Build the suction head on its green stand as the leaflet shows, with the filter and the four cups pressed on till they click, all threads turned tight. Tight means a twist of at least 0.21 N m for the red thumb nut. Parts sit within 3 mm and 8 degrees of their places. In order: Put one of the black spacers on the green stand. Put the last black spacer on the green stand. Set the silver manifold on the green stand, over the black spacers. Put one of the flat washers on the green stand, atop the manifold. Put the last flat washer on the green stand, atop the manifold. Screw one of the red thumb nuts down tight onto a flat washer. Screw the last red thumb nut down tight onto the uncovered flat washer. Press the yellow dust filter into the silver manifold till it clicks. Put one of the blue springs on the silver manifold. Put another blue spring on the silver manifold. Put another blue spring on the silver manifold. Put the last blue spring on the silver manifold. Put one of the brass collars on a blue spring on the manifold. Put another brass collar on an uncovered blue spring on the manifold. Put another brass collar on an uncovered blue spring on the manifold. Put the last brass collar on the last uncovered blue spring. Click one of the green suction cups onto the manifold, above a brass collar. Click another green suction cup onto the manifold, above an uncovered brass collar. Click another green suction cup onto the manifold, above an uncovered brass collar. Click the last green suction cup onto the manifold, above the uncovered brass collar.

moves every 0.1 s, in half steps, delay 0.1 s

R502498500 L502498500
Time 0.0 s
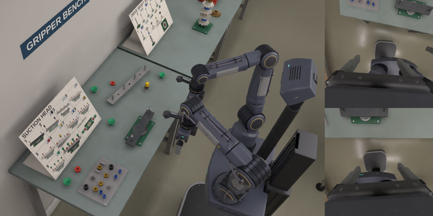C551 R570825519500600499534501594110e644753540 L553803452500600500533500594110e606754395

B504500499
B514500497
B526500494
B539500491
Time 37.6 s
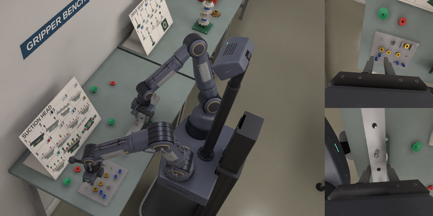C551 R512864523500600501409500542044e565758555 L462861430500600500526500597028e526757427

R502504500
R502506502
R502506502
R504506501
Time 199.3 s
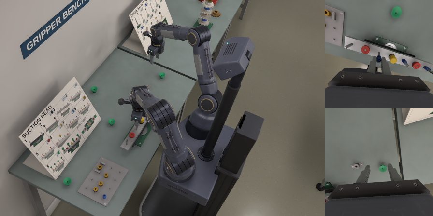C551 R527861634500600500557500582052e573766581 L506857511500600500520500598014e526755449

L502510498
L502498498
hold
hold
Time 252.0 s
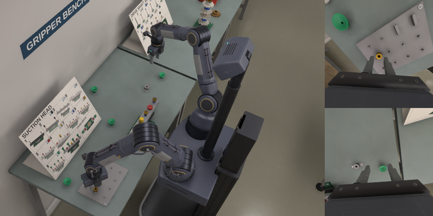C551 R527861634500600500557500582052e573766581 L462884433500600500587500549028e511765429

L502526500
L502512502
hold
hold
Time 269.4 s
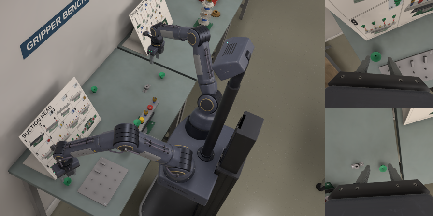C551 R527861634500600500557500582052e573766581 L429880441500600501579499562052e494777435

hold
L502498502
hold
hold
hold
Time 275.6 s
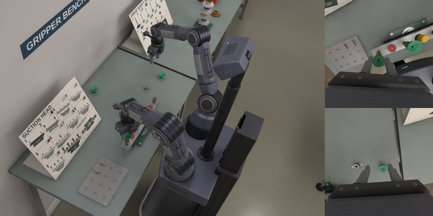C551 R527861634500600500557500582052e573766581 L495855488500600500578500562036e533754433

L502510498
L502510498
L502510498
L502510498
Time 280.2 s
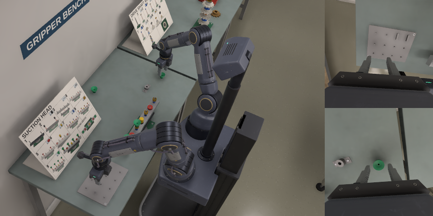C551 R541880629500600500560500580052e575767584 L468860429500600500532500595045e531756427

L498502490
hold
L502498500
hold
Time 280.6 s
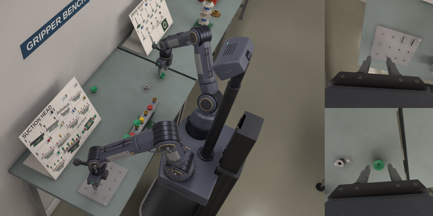C551 R541880629500600500560500580052e575767584 L467861427500600500526500596045e530756427

hold
R502502498
R502516498
R502530500
R502530500
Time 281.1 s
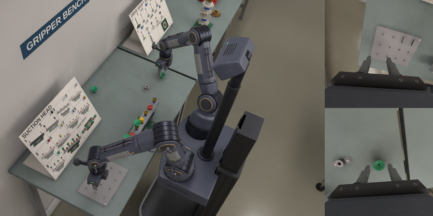C551 R541883629501600500560500580052e573768586 L467861427500600500526500596045e530756427

R500520500
R500510498
hold
R502498500
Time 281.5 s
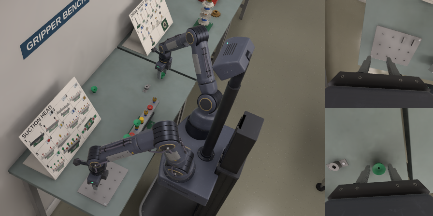C551 R541887629500600500560500580052e572770587 L467861427500600500526500596045e530756427

hold
R502498500500502502460
R502498500500502502460
R502498500500500500460
R502500500500498500460
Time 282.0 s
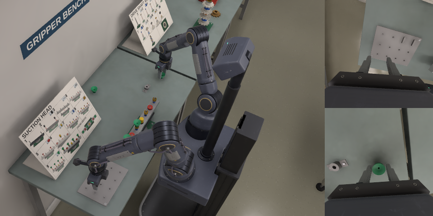C551 R541887629500600500561500579037e572769587 L467861427500600500526500596045e530756427

R502500498500500500490
R502498498500500500490
R502496498500500500490
R501482494
R497464484
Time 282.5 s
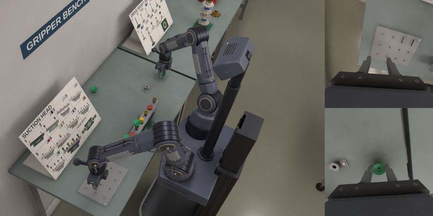C551 R541887629500600500561500580036e572769587 L467861427500600500526500596045e530756427

R491452459
R486450433
R481448418
R478450412
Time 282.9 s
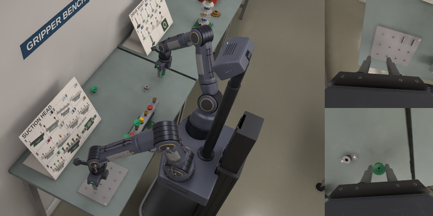C551 R539878620500600500561500579036e577763579 L467861427500600500526500596045e530756427

R480452410
R480454408
R478456409
R478458409
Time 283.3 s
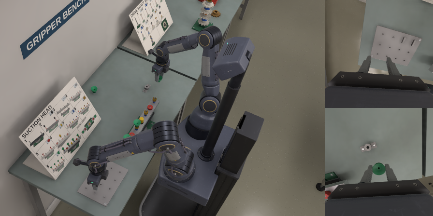C551 R534867601500600501561500579036e584756570 L467861427500600500526500596045e530756427

R477460407
R478462409
R479464406
R477464407
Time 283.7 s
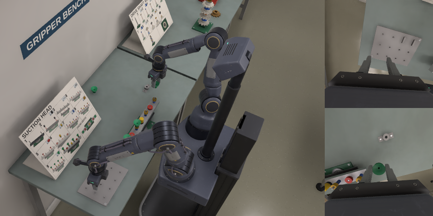C551 R529858580500600500561500580036e590754564 L467861427500600500526500596045e530756427

R477468407
R477470405
R477474403
R477480403500500502500
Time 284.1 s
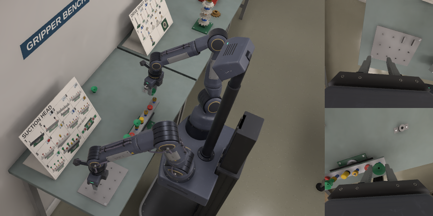C551 R523850557500600500561500580036e590752559 L467861427500600500526500596045e530756427

R480494408
R482506420
R486520446
R495528470
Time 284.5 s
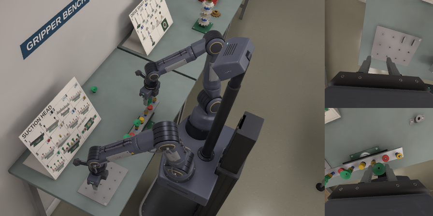C551 R518850538500600501561499579036e583752553 L467861427500600500526500596045e530756427

R500520488e485500486
Re496500491
hold
hold
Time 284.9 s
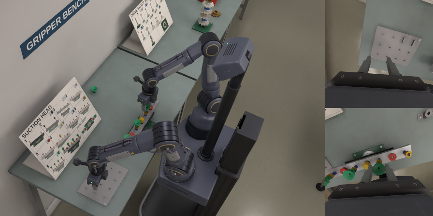C551 R517853535500600500561500579036e581752552 L467861427500600500526500596045e530756427

hold
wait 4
R504500501
R504504501
R502508502
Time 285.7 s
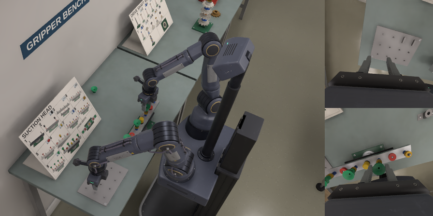C551 R517854535500600500561500579036e581752552 L467861427500600500526500596045e530756427

R502510502
R502510502
R502510502
R504510501
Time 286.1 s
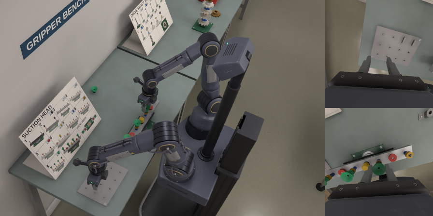C551 R517856535500600500561500579036e580753551 L467861427500600500526500596045e530756427

R504510499
R502510500
R502516500
R502500500
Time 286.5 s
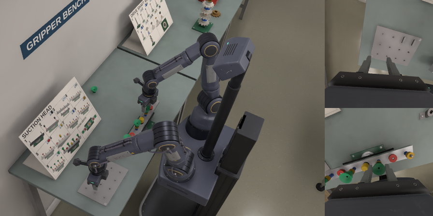C551 R517857536499600501561500579036e579753551 L467861427500600500526500596045e530756427

hold
hold
hold
hold
hold
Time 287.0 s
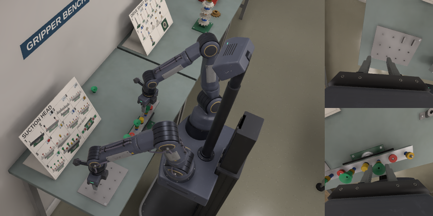C551 R517857536500600500561500579036e579753551 L467861427500600500526500596045e530756427

hold
R502496500
hold
hold
R502494500500500500516
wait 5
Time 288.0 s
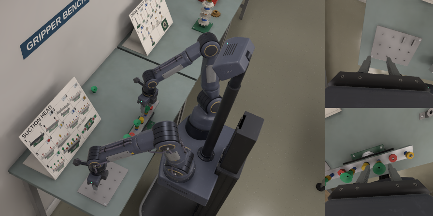C551 R517856535500600500561500579052e579752551 L467861427500600500526500596045e530756427

R502492502
R502474502
R490468510500496502500
R468482524503494506500
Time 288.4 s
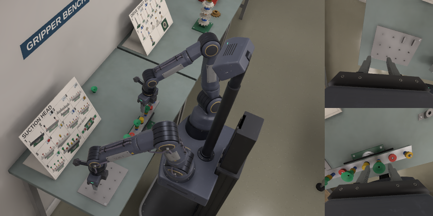C551 R517853536499600500560500580052e581752552 L467861427500600500526500596045e530756427

R446502540505494505500
R426514554505496505500
R417520559503496506500
R417524561503496506500
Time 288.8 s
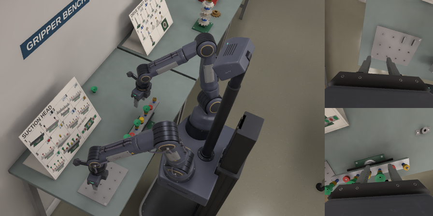C551 R505853544496600503557500582052e574754552 L467861427500600500526500596045e530756427

R417526561503496506500
R419528559503496506500
R417530559503496506500
R417532559503496506500
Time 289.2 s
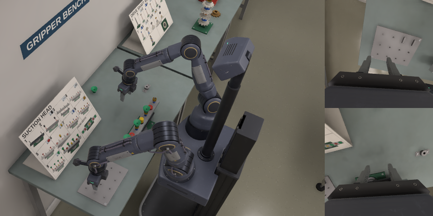C551 R487859557493600505555500584052e559761554 L467861427500600500526500596045e530756427

R417532559503496506500
R417532559503496506500
R419532557501496506500
R417536559501496506500
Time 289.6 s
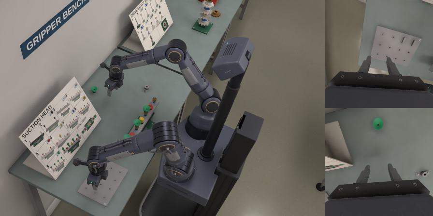C551 R465867572489599507552500585052e540777559 L467861427500600500526500596045e530756427

R421536557503496506500
R421538557503494508500
R431536549503494508500
R451532535503494508500
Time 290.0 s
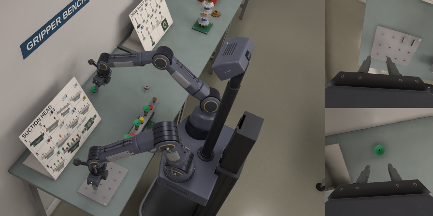C551 R450875583486599508549500587052e530791563 L467861427500600500526500596045e531756427

R473520519503496508500
R489508508
hold
hold
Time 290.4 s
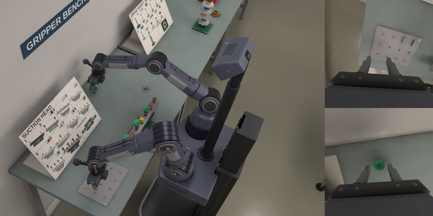C551 R442880588482598509547500589052e526800565 L467861427500600500526500596045e531756427

hold
R500516502
R499532504
R499532506
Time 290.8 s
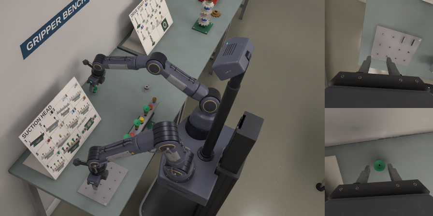C551 R442884588482598509547500588052e525802565 L467861427500600500526500596045e531756427

R499520504
R500510502
R502502500
hold
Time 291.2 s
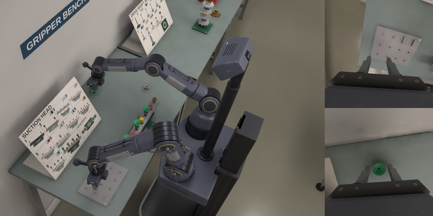C551 R441887589482598509547500588052e524804565 L467861427500600500526500596045e531756427

hold
R502498500500500500460
R502498500500500500460
R502498502500500500460
R504498501500500500460
R504500499500500500490
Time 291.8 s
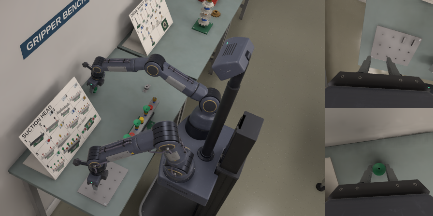C551 R441887589482598509547500588036e524804565 L467861427500600500526500596045e531756427

R502498500500500500490
R502496500500500500490
R508484499
R519470495
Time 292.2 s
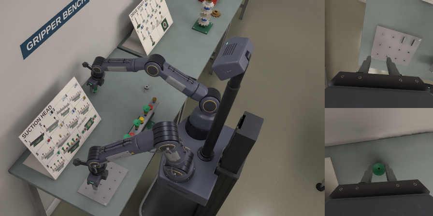C551 R441887589482598509547500588035e524804565 L467861427500600500526500596045e531756427

R545460488
R569458480
R585460473
R592460469500500500500
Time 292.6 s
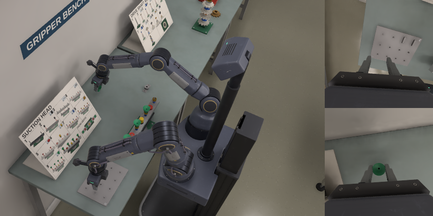C551 R450879586482598509547500588035e531790564 L467861427500600500526500596045e531756427

R594462469
R596462469
R596464469
R596462469
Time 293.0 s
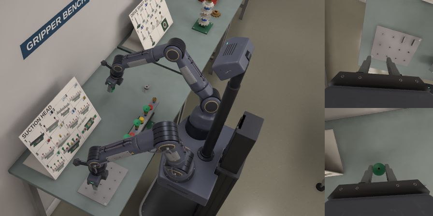C551 R470871579481598510547500589035e546772562 L467861427500600500526500596045e530756427

R596464471
R594466469
R594466469
R594466469
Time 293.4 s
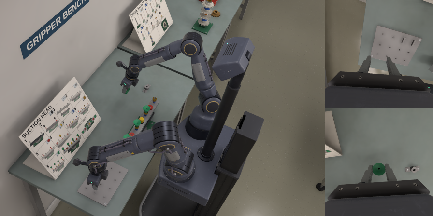C551 R493862571481598510547500589035e569757559 L467861427500600500526500596045e530756427

R596468471
R594470471
R596472469
R590476470
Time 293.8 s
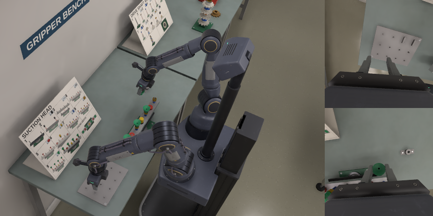C551 R514855564481598510546500589035e591752560 L467861427500600500526500596045e530756427

R573484477
R550494485
R527500491
R509500496
